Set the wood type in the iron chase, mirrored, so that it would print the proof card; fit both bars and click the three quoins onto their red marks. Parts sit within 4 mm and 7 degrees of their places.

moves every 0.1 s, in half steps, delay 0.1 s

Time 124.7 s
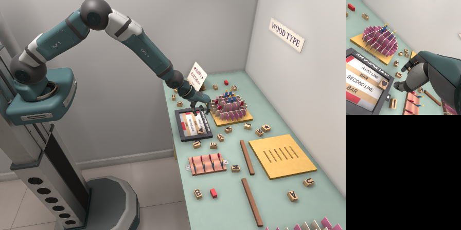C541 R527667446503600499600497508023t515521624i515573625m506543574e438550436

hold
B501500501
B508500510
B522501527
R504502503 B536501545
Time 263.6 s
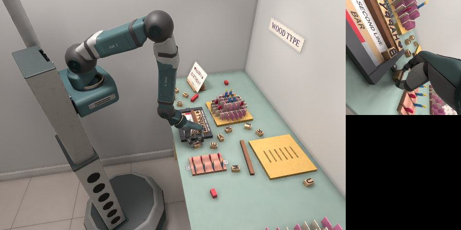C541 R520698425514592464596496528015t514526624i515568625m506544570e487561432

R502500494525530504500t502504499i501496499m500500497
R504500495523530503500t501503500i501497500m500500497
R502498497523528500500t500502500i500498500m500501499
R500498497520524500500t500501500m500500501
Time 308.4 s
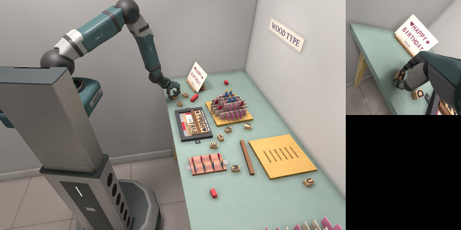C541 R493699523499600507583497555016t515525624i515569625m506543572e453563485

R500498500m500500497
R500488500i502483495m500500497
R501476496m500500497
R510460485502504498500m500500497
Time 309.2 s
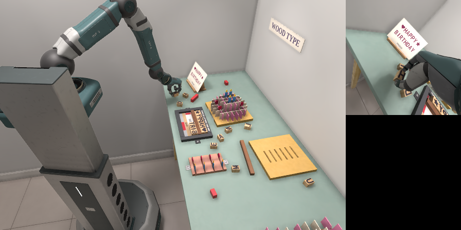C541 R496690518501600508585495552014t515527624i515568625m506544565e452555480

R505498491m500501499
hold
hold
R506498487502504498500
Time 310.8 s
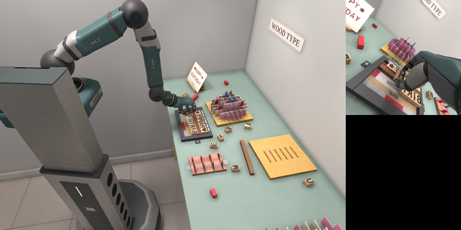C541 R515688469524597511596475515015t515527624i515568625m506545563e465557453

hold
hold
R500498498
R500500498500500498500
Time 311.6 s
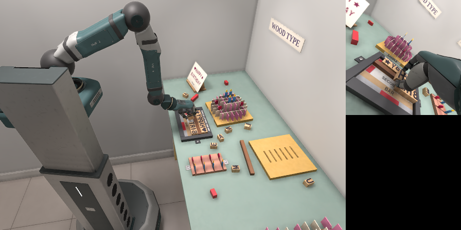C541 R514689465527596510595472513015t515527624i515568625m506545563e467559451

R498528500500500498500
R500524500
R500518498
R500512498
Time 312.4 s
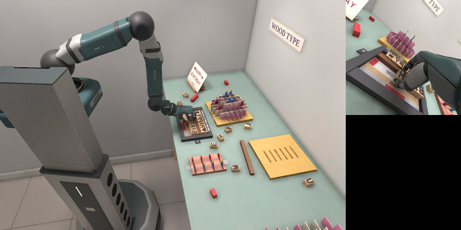C541 R514697464528596509595471514015t515527624i515568625m506545563e470567451

hold
Rt500513497i502487497
R502500500t500504499i501496499
Rt500499500i500501500
R504500499t500497500i500503500
Rt500497500i500503500
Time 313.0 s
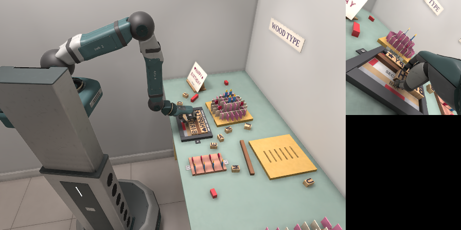C541 R515697464528596509595471513016t515526624i515569625m506545563e470567451

R502498502
R502496502
R500494500t500498500i500501500m500499504
R500482500t500498500i500501500m500498507
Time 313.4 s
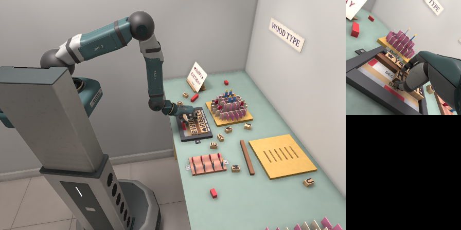C541 R515697464528596509595471513021t515523624i515572625m506545563e470566451

R500470500i500501500m500498508
R498460500m500500506
R498460500t500499500m500500504
R500474500i500501500
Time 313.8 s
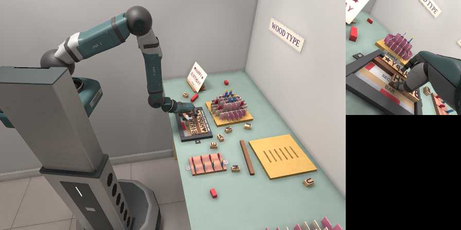C541 R515691464528596509595471513022t515521624i515573625m506543572e468561450

hold
hold
R500500500
B501500500
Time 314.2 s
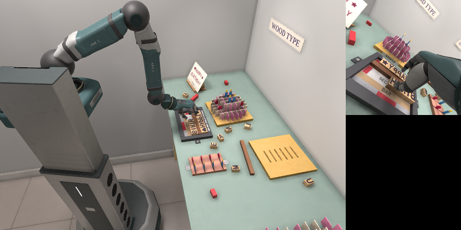C541 R515687464528596509595471513023t515520624i515574625m506543574e466558450

B508500501
B520500502
B534500502
B547500502
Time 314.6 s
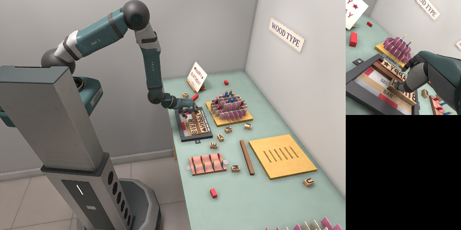C541 R515687466528596509595471513023t515520624i515574625m506543574e467558454

B556500503
R500500502 B560500504
B561500504
B558500504
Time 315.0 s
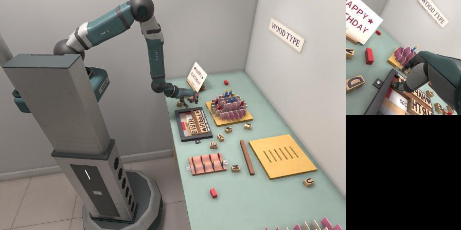C541 R518687488528596509595471514023t515520624i515574625m506543574e469558477

B551500504
B541500503
B529500502
B514500501
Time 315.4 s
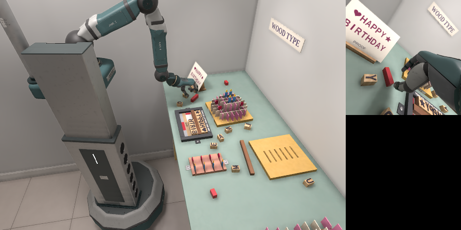C541 R520687515528596509595471515023t515520624i515574625m506543574e472558500

hold
hold
hold
hold
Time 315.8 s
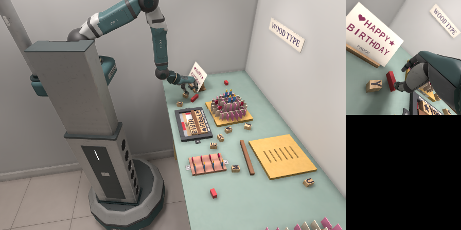C541 R521687518528596510594471515023t515520624i515574625m506543574e472558503

hold
hold
R493500493502504502500
R487500487507508505500
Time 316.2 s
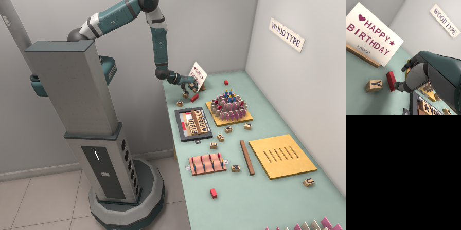C541 R521687518528596510594471515023t515520624i515574625m506543574e472558503

R475500477511514509500
R464498468515520512500
R456500463518524514500
R453502461520526514500
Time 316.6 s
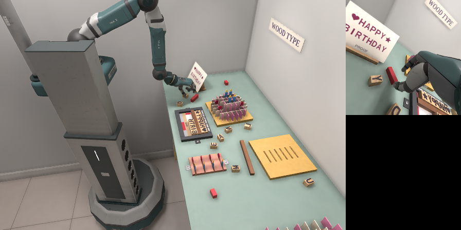C541 R515687514523596515597476504023t515520624i515574625m506543574e472556501

R454502463520528514500
R454504463518528514500
R454506465517526512500
R458508469515524510500
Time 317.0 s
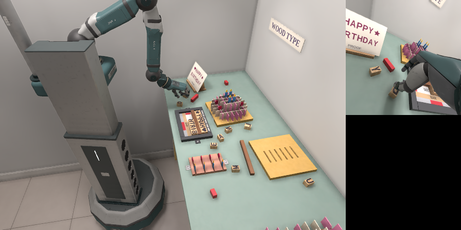C541 R506688507518596523598486484023t515520624i515574625m506543574e472554496

R469510477511518509500
R480510486507512507500
R489506493504506504500
hold
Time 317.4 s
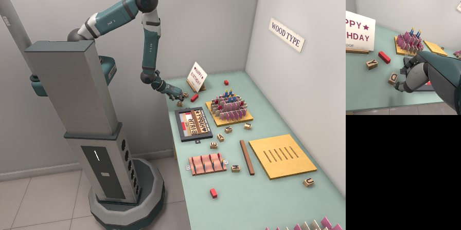C541 R498689502515594530595495468023t515520624i515574625m506543574e472555492

hold
hold
R507504505500498500500
R513508511498496500500
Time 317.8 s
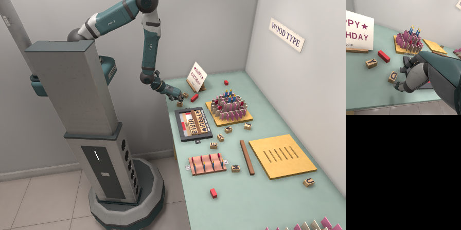C541 R498690502515594531594496466023t515520624i515574625m506543574e472555492

R518514514498494500500
R518520516
R514526513500498500500
R505530506500498500500t500503500i500496500
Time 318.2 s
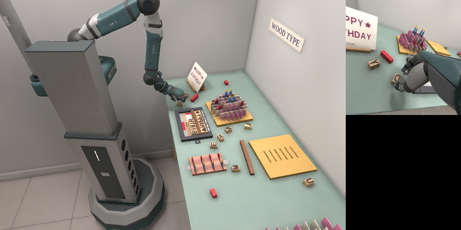C541 R501694505514594531595496470023t515520624i515574625m506543574e473558494

R500524502i501497500
R500514500i500497500
Rt500505499i500495499
R500502498t500501500i500499500
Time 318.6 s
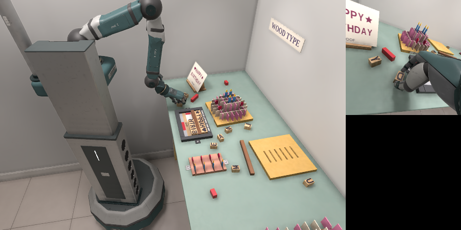C541 R502698505513594531595496470019t515523624i515571625m506543574e475563495

R500502500t501505499i501495499
R500504500t501511498i502489498m500500497
R500504500496494500500t501516496i502484496
R500502502490488503500m500500497
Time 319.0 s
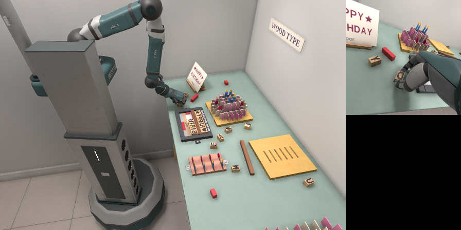C541 R502698505513594531595496471015t516526623i516568625m507543572e476563495

R500500504484482504500t501515496m500500497
R500500504480476504500t500514497i501486497m500500497
R502500504476472505500t500512497i501487497m500500497
R502500504476472503500t500511498i501489498m500500497
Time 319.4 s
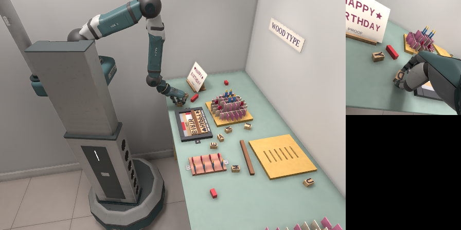C541 R501698505507598520599496485014t515526624i515568625m507543568e475561496

R500500504478472500500t500508498i501492498m500500497
R500500504480472500500t500505499i501495499m500500497
R501500506480472498500t501503499i501496499m500501498
R501502506480472498500t501502500i501497500m500501500
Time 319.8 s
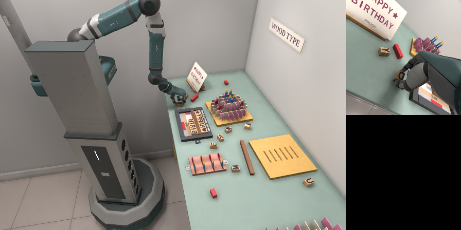C541 R502699505504600505600496507015t515526624i515568625m507543564e474559497

R498502504480472498500t500501500i500498500m500501502
R498500504479472496500m500500503
R498500504479472494500t500501500i500499499m500500503
R498500504479472492500m500500503
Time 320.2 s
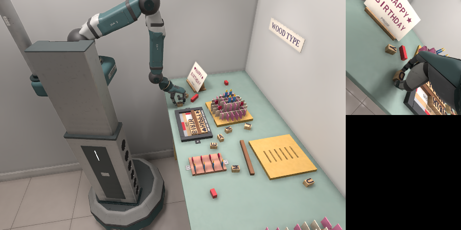C541 R502699506507599491596496529017t515525624i515569625m507544566e473559499

R496502502483476494500t500501500m500500503
R498502502487482495500t500504500i500497500
R498500502494490497500t501508499i501493499
R500500502498496498500t501512497i502488497m500500498
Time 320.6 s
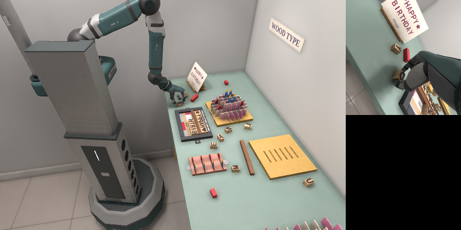C541 R502699506513597481590496544017t515525624i515569625m507544570e474560500

R500500500t500509498i501491498m500500497
Ri501490498m500500497
Rt501515496i502485496m500500497
R500498500t501517495i502483495m500500497
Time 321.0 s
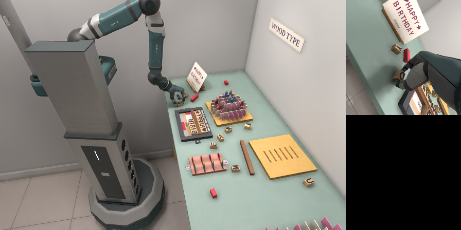C541 R501699506514597480589496545015t515526624i516568625m507544567e474560500

R500490500t502518495i502483495
R502480498m500501498
R508466485502504496500
R516460468501510494500
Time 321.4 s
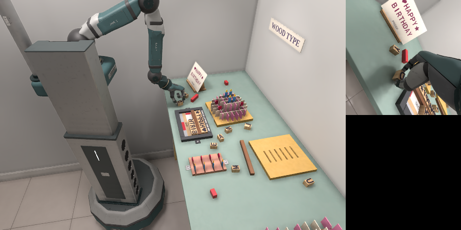C541 R502697506514597480589496545015t515527624i515568625m507544564e473558500

R524466449501514492500
R527476441501516488500
R524486447501514490500
R518492460501512492500
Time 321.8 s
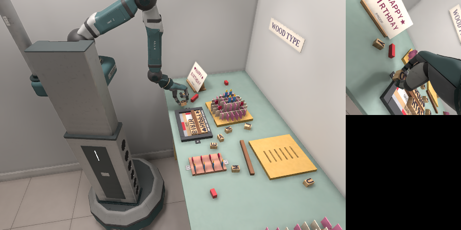C541 R506690496519596480593490536015t515527624i515568625m507545563e471553493

R507496477
R501500490
hold
hold
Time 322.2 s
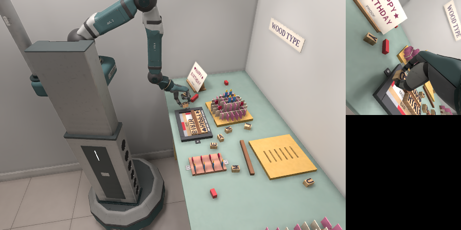C541 R509689491521596479594486531015t515527624i515568625m507545563e472553489

R503496492500502498500
R508494479500506496500
R513494458501510492500
R518498442501514490500
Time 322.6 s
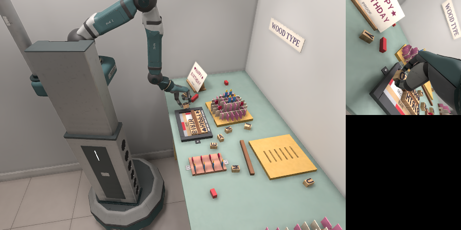C541 R510688488522595479595484528015t515527624i515568625m507545563e472553488

R519500433501516488500
R517500436499516488500
R510498449499512490500
R506500465499508494500
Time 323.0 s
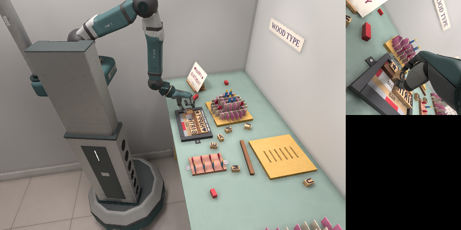C541 R514688475528593476596476518015t515527624i515568625m507545563e473556480

R504500481
R501500494
hold
R498500500500500500500
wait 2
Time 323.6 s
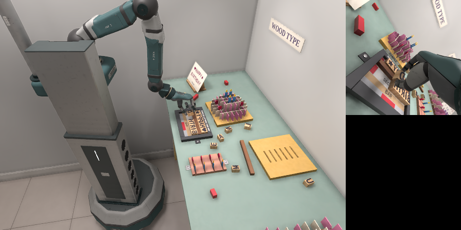C541 R514688472529593475596475515015t515527624i515568625m507545563e473557477

R498506498
R494512497
R493520495
R494528497500500500500
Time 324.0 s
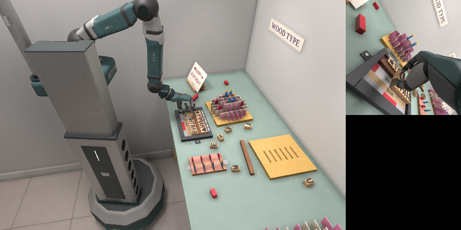C541 R514689471528592475596475515015t515527624i515568625m507545563e473558476

R496528498
R500524500500500500500
R502518498
R500514498
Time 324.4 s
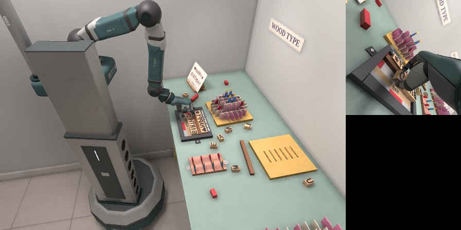C541 R513695471528592475596475515015t515527624i515568625m507545563e475564476

R502508496
R504504496
R504502498500500500500
hold
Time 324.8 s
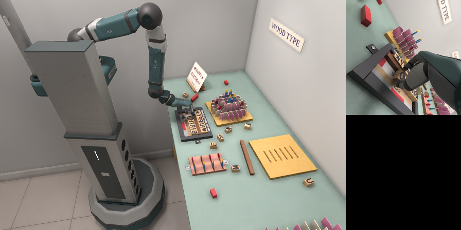C541 R514697470528592474596475514015t515527624i515568625m507545563e476566475

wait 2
Rt501509498i501491498
R502500500t500499500i500499500
Rt500498500i500502500
R502500500t500496500i500504500
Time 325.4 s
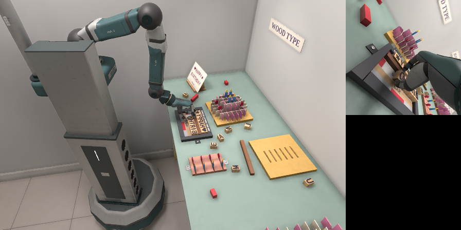C541 R514697470528592474596475514017t515525624i515569625m507545563e476566475

R502498500
R502498500t500497500m500500501
R502498500i500501500m500499505
R502494500i500501500m500498507
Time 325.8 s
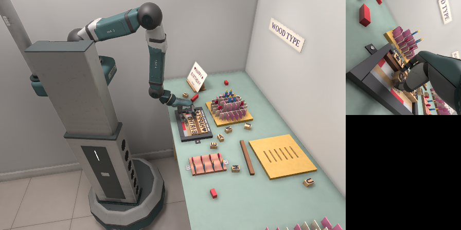C541 R514697470528592474596475514022t515521624i515572625m507545564e476566475

R502482500t500499500m500499507
R502470498504502500500i500501500m500500506
R511460489512512499500
R520456478520520498500
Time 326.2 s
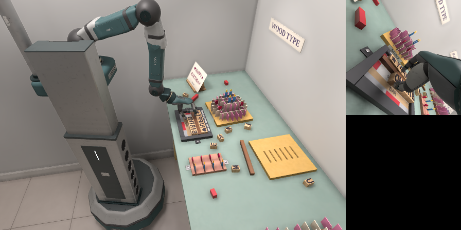C541 R515693470528593475596475513023t515521624i515573625m507543572e475562475

R523464471524524497500
R525476469524526495500
R527486469526526495500
R526490467526526495500m500500501
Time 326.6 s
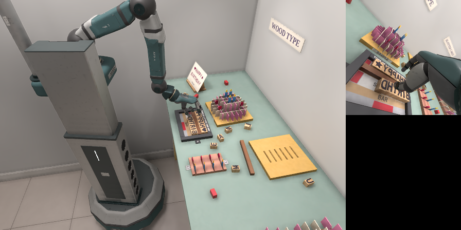C541 R520685464527595487595472490023t515520624i515573625m507544573e471555472

R524492467526526495500
R524494465525526493500
R524498465525526493500
R522498465525526493500
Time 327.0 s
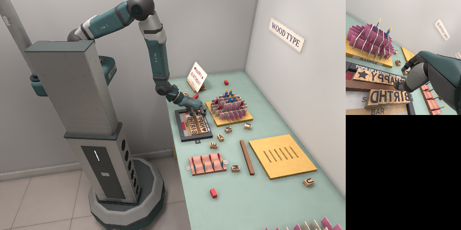C541 R526684458530595500590472466023t515520624i515573625m507544574e470555468

R522500463525526493500
R522500463525526493500
R520502462525526493500
R520502462525526493500
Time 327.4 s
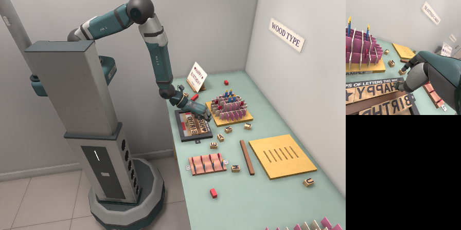C541 R531684451536593512580476444023t515520624i515574625m507544574e470557464

R520504462525526491500
R520506462525526491500
R518508462525526491500
R518508462525526491500
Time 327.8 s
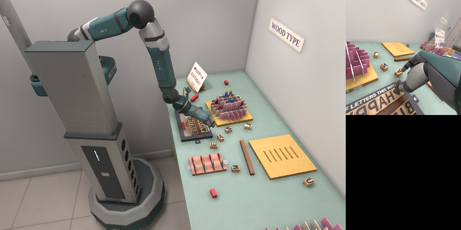C541 R536685443544587521566485426023t515520624i515574625m507544574e470560460

R516512462523526491500
R514518464521524492500
R511522473515518494500
R506522481509510495500
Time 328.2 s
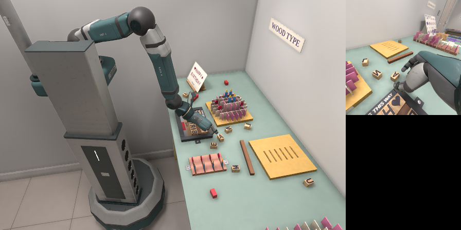C541 R540688436553580527550495414023t515520624i515574625m507544574e470564456

R501512490504506498500
R500504496
hold
hold
R510502499502500498500
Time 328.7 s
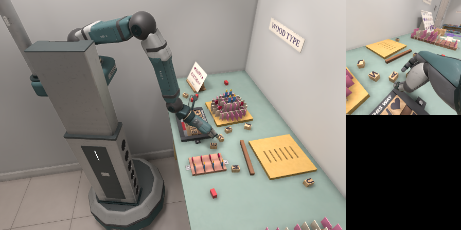C541 R540690435556579527547497412023t515520624i515574625m507544574e471568455

R520506500503502494500
R532512498505504489500
R540518497507506487500
R530528499505504489500
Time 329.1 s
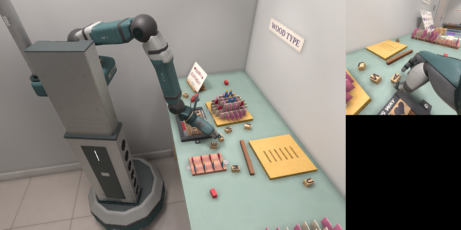C541 R544691434559576528546497411023t515520624i515574625m507544574e472571455

R516532498503502494500t500503500i500496500
R506526499t500504500m500500499
R502518498t500503500m499500500
Rt500505499i500495499m500500499
